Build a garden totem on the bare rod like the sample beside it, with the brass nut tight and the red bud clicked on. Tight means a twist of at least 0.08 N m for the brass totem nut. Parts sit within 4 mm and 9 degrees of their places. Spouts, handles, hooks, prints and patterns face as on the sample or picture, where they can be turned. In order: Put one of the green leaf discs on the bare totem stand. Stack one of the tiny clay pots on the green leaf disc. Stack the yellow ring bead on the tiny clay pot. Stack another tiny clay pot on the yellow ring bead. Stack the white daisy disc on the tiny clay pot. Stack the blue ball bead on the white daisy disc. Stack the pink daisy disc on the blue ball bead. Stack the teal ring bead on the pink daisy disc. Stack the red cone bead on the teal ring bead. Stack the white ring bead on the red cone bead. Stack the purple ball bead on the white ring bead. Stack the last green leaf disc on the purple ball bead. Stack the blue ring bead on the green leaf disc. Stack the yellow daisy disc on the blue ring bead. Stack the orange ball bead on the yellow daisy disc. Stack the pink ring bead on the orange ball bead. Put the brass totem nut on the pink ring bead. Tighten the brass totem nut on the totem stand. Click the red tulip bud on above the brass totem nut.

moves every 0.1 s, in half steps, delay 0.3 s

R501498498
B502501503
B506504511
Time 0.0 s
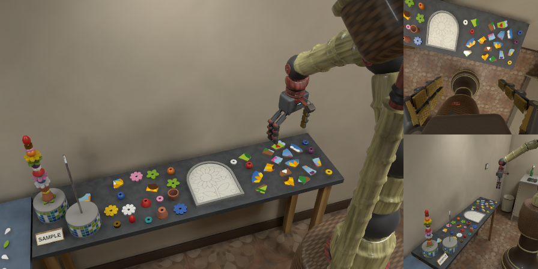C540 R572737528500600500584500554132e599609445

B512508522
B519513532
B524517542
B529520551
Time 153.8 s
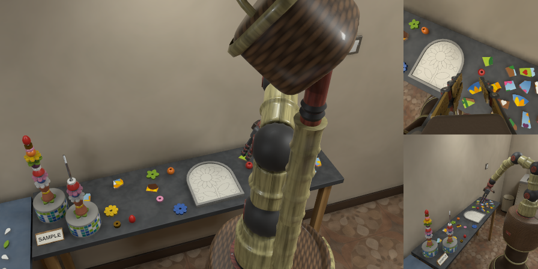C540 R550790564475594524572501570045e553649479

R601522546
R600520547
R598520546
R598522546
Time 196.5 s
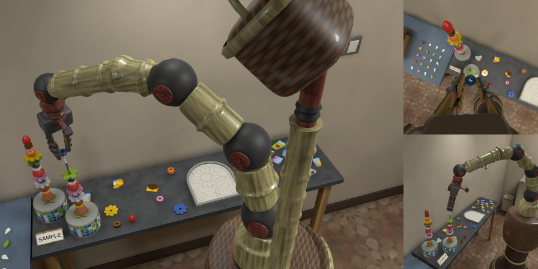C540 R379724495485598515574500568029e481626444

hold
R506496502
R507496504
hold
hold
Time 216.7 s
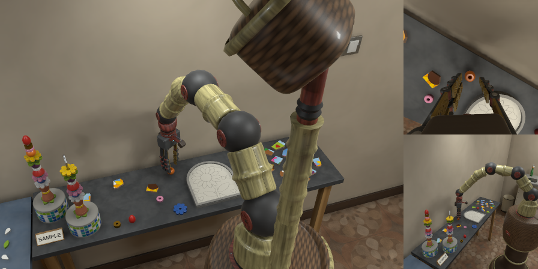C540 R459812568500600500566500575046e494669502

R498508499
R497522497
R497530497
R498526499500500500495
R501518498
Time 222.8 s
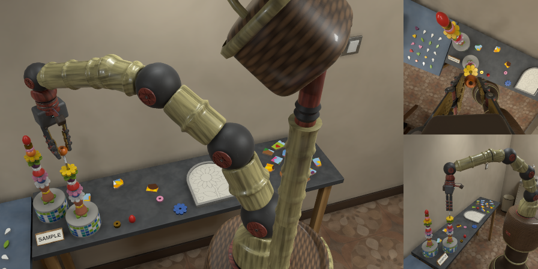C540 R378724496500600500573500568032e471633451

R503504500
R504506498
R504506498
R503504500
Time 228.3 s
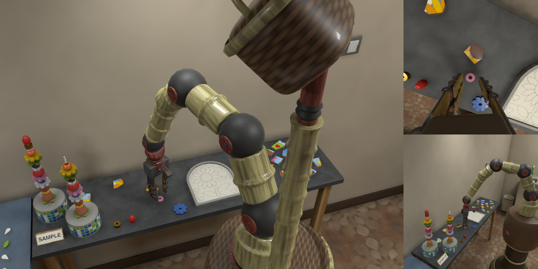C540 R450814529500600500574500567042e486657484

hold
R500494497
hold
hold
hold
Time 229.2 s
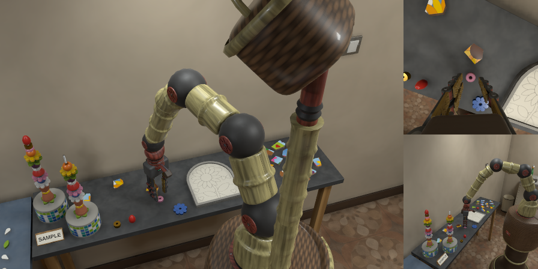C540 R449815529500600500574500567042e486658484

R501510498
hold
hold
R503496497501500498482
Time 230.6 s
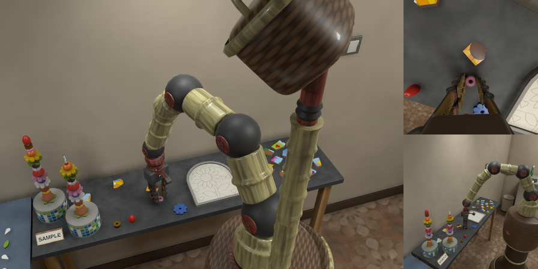C540 R449821528501600500575499566029e484663486

R459414477500498500500
R447410472
R444410475
R447410478
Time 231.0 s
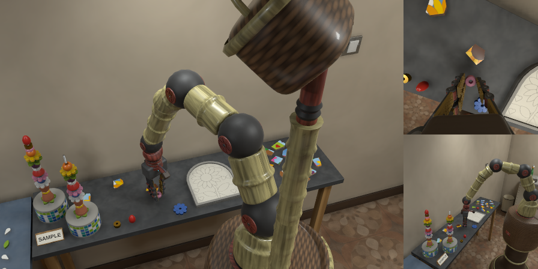C540 R446810527500600501575499566029e485653479

R452408479
R453402480
R456402480499498502500
R458402482
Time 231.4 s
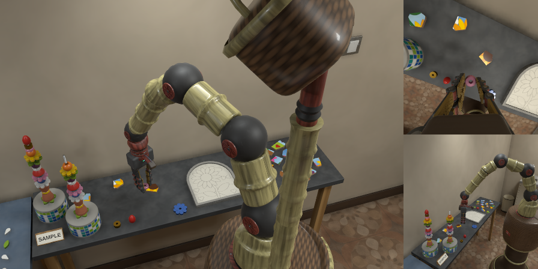C540 R434791522500600501574499567029e485643471

R458402482
R456402480498500499500
R455402479
R453406478
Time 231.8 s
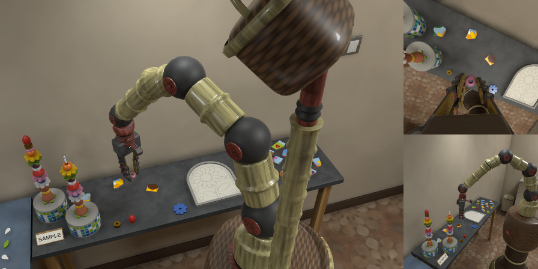C540 R424771518500600501574500568029e486634463

R450410475
R444412473
R440416469
R435422467
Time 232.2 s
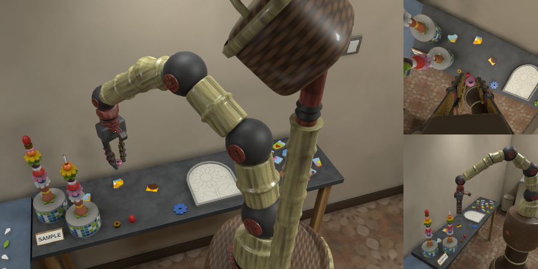C540 R414751514500600500574500568029e486629458

R430426465
R425434461
R424444460
R426462460
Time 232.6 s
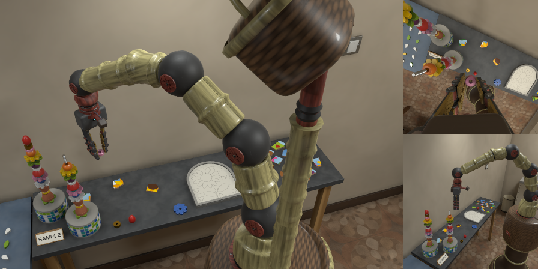C540 R403736509501600500574499568029e484628455

R432476462
R448494471
R468506482
R488508492
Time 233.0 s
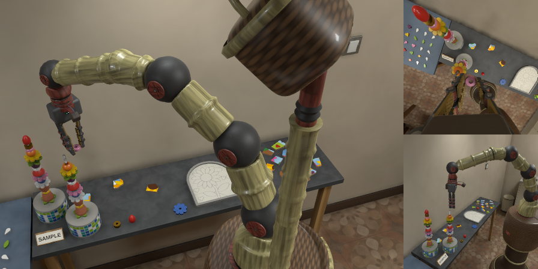C540 R384724500501600500574499568029e473632452

hold
hold
R503496500
hold
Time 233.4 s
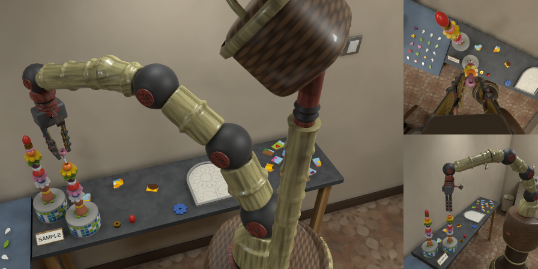C540 R377725496501600500574500568029e470634451

hold
hold
hold
R506496500
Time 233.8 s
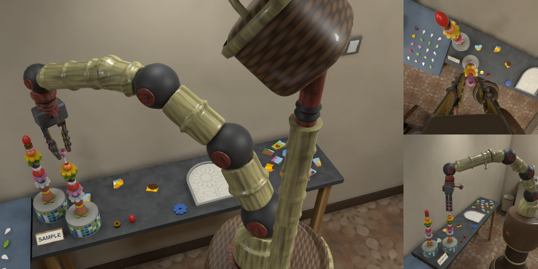C540 R378725497500600500574500568029e470634451

R507496501
hold
hold
hold
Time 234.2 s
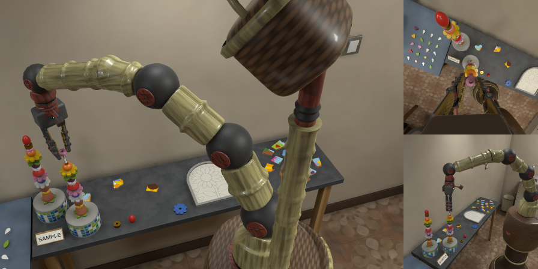C540 R378725497500600500574500568029e471634451

hold
R501500498
R503502500
R503504500
R503504500
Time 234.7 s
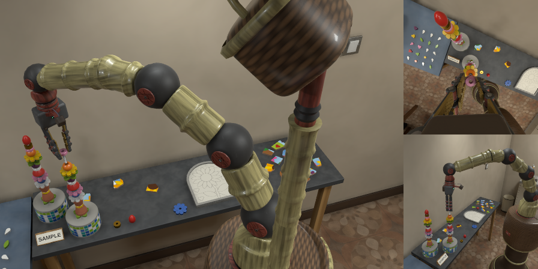C540 R378725497500600500574500568029e471634452

R503506500
R503506500
R503504500
R504504498
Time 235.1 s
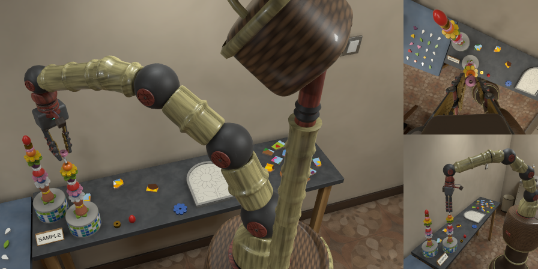C540 R378727497500600500574500568029e470634452

R504504498
R501502498
hold
hold
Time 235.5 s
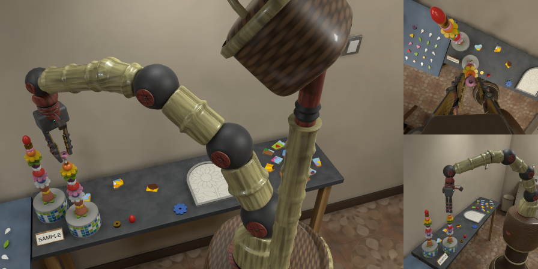C540 R378729497500600500574500568029e470634452

hold
R504514501
R504530501
R503534500
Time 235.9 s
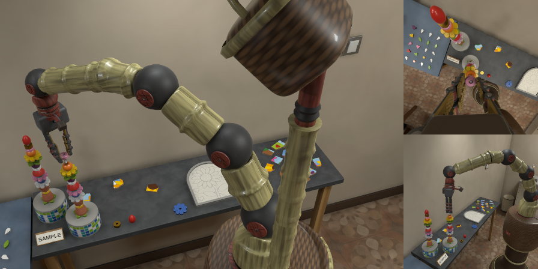C540 R378729497500600500574500568029e470635452

R503524500
R504510498
R504500498502500501515
hold
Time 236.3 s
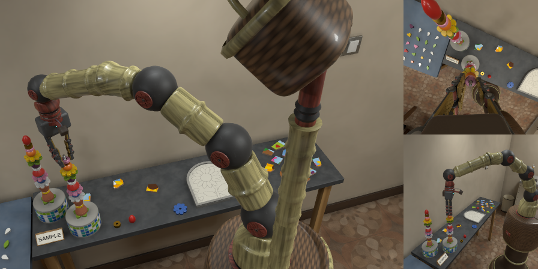C540 R378736497501600500574500568029e469637452

R504496498500500500500
hold
hold
hold
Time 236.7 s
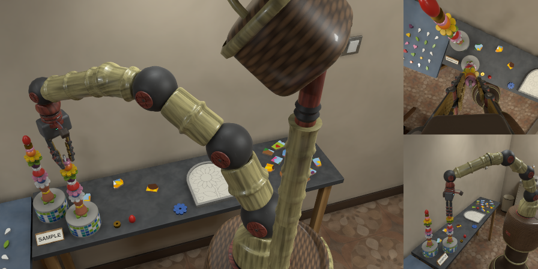C540 R378736497500600500574500568035e469636452

hold
R503496500
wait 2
R519488482
R536480465
R548474451
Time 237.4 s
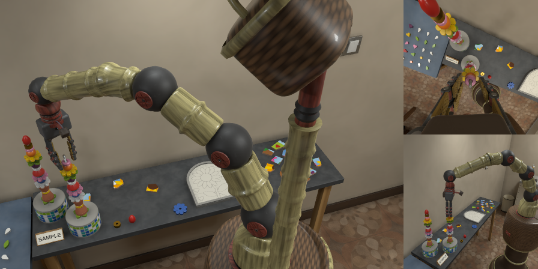C540 R378736497500600500574500568044e469636452

R552480450500498500496
R548504460
R545536473498496499500
R545566488498496499500
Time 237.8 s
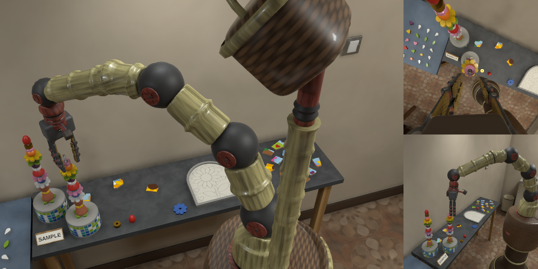C540 R384733491500600500574500568044e475630448

R545584497498494499500
R548594502500494500500
R547594504500494500500
R546594505500496500500
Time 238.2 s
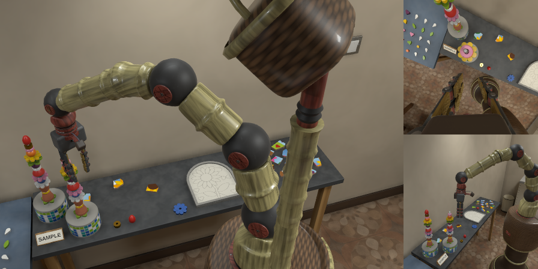C540 R395743484500600500572500570040e481628445

R543596506500496500500
R540598509500494500500
R538596512502494501500
R534598516502494501500
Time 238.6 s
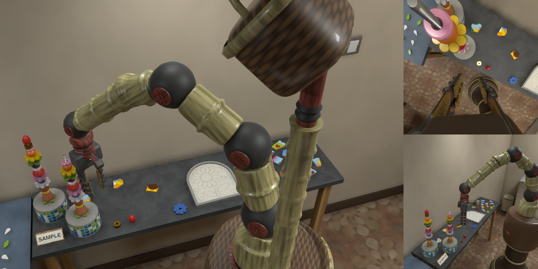C540 R403761485501600500569500572040e480631447

R527598518500494500500
R516598524500494500500
R505598528
R495590530500496503500
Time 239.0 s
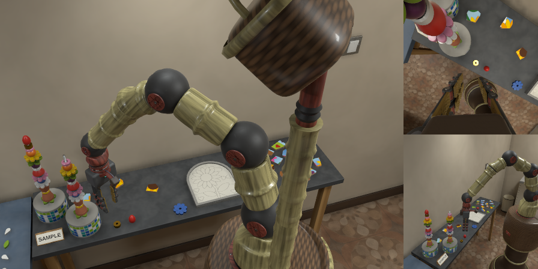C540 R411783487500600500566499575040e475639452

R488576526
R487556518502496501500
R492538509
R497518503
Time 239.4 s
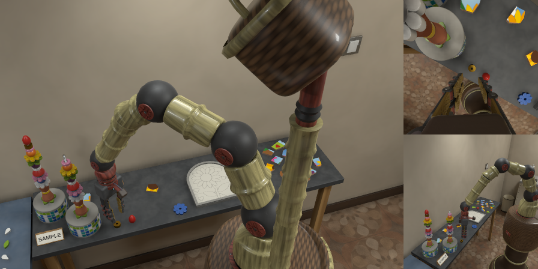C540 R411806494500600499563500578040e466656462

R500502500
hold
hold
hold
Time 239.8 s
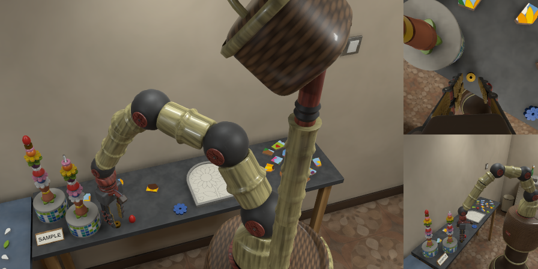C540 R410814496500600500562500578040e463660464

hold
hold
R498496499
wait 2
R503498500
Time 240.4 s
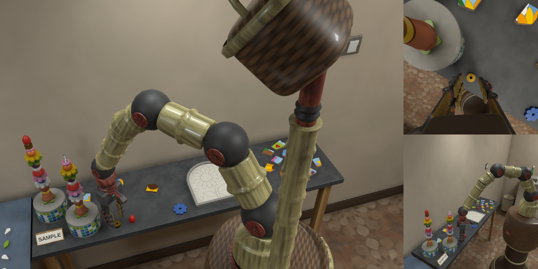C540 R409814496500600500562500578040e463660463

hold
R503504500500498500500
R504514498500494500500
R506522500500494500500
R503524500
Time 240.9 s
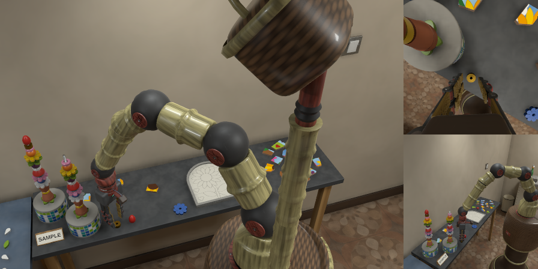C540 R409814496500600500562500579040e463661464

R501520498502498501495
R501516498
R503510500
R503502500
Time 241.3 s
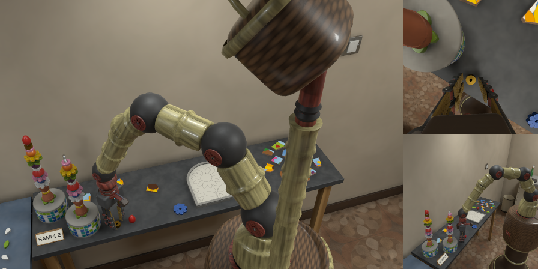C540 R410820496500600500559500581040e462665465

hold
hold
R501496498500500500481
hold
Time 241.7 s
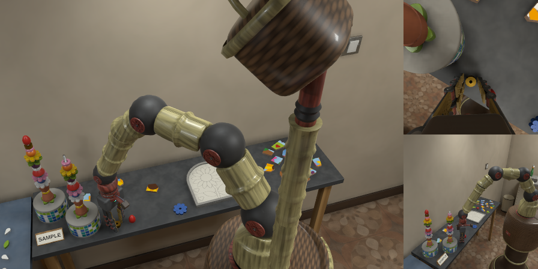C540 R410822496500600501559500581035e461666465

hold
hold
hold
hold
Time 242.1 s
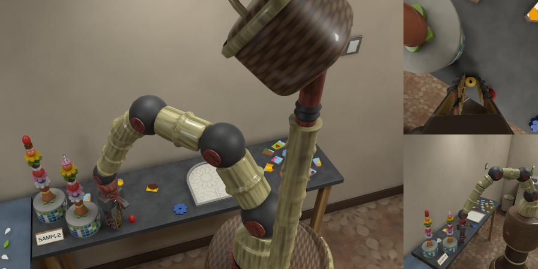C540 R410822496500600500559500581027e461666465

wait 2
R504472498
R505444497500502500500
R512416495
R519404490500502500500
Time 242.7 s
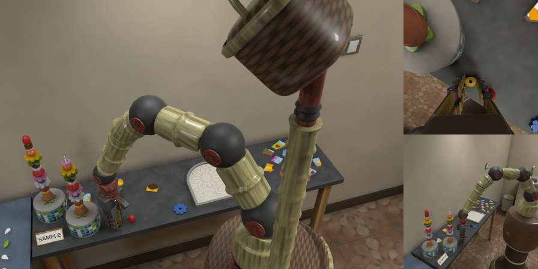C540 R410822496500600500559500581026e461666465

R519394490500502500500
R518392489498502499500
R512392489498504499500
R506392490498504499500
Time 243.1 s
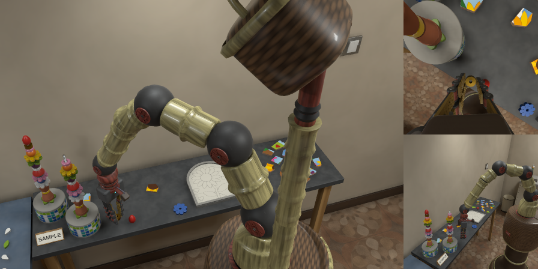C540 R412807495499600501560500580026e467654461

R502392491498504499500
R497390495498504499500
R491392495498506499500
R484392497498506499500
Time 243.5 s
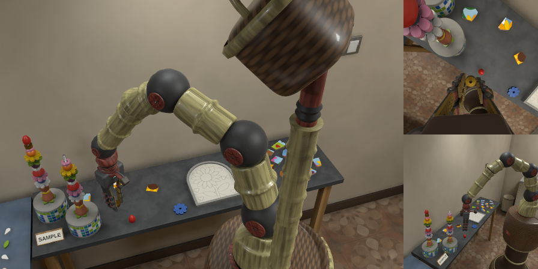C540 R415784493499600501562500579026e477639455

R476394497498506499500
R469396499500506500500
R462398501501506498500
R456402504500506500500
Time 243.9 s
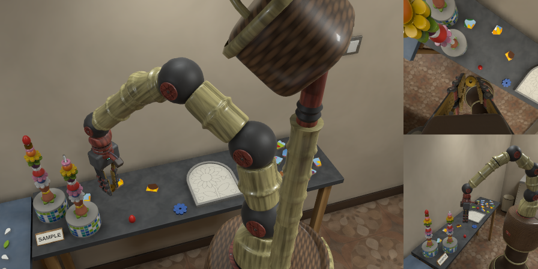C540 R413762492499600500565500576026e485628449

R449406506500508500500
R440414508500508500500
R430424510500506500500
R423436512500506500500
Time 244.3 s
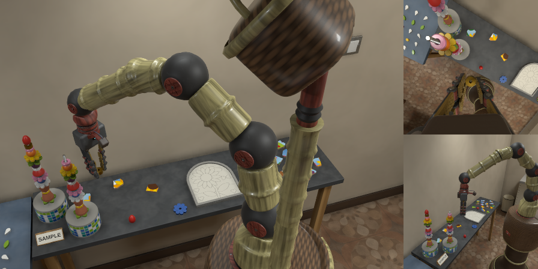C540 R403738492500600500568500573026e486624446

R423458512
R429482512500504503500
R450506509500504503500
R473516506
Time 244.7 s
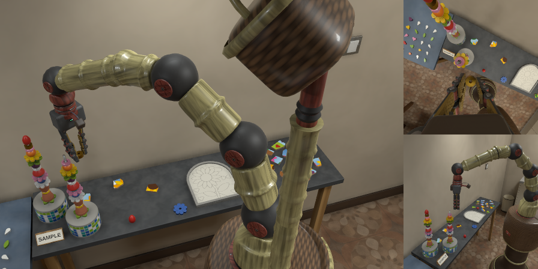C540 R388723495501600500572499569026e477628449

R493514502
hold
hold
hold
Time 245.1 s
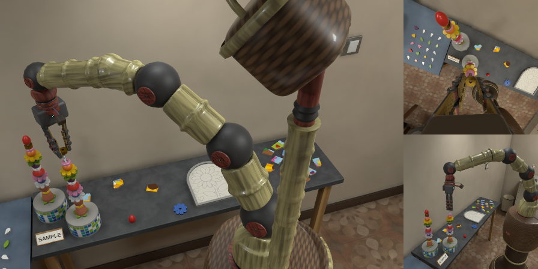C540 R378725497500600500573500568026e471633451

hold
hold
hold
hold
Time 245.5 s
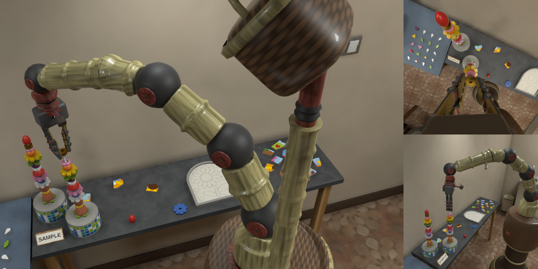C540 R378725497500600500573500568026e471633451

R506496500
hold
hold
hold
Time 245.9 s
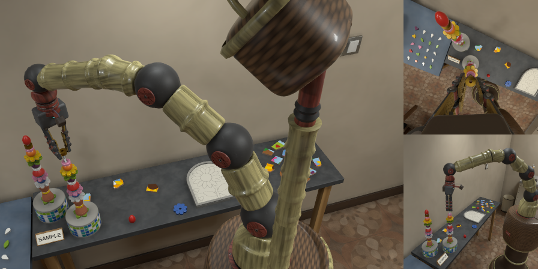C540 R378725497500600500573500568026e471633451

hold
R501500498
R501502498
R503504500
R503502500500502500500
R503504500
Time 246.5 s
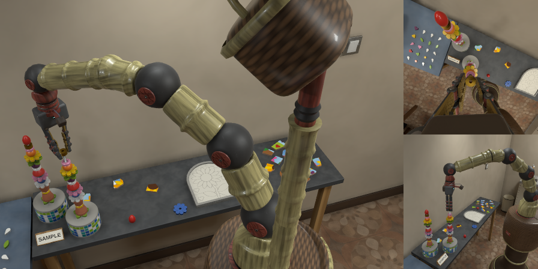C540 R378726497500600500573500568026e471633451

R503504500500500500500
R503504500
R503502500500494500500
R503506500500482500500
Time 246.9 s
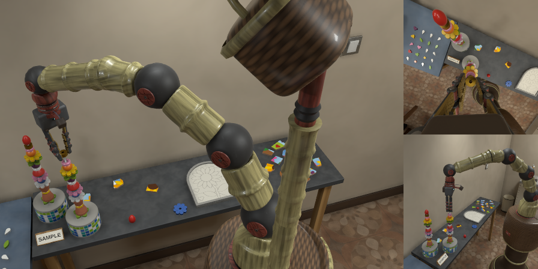C540 R378727497500600500574500568026e470634452

R503508500500474500500
R503508500500472500500
R503506500500474500500
R504508498500474500500
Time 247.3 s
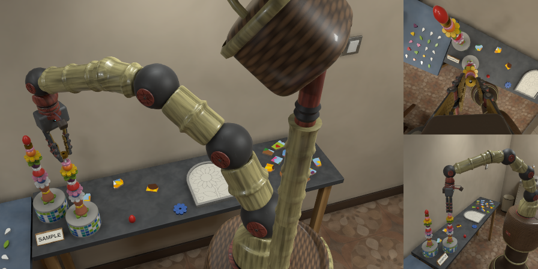C540 R378729497500600500567500574026e470634452

R504508498500478500500
R501508498
R503496500500502500500
hold
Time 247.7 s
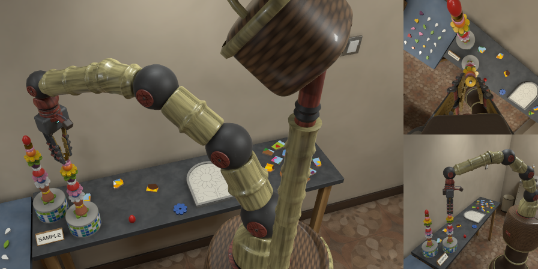C540 R378731497500600500554500584026e470635452

hold
hold
hold
R503496500500544500500
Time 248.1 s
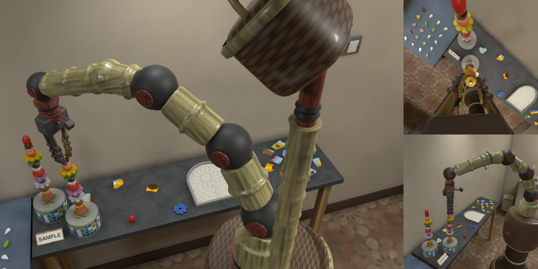C540 R378732497500600500551500586026e469635452

R504498498500588500500
R504498498502606501500
R504500498502608501500
R506500500500608500500
R506500500500608500500
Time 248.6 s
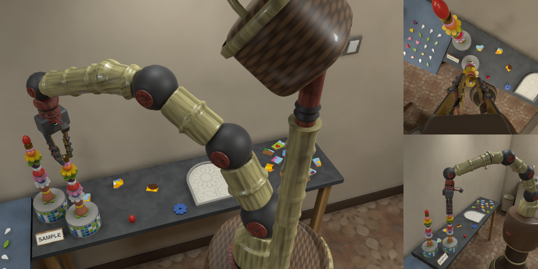C540 R378732497500600500581500558026e470635452

R506500500500608500500
R506500500502608501500
R506500500502610501500
R506500500500610500500
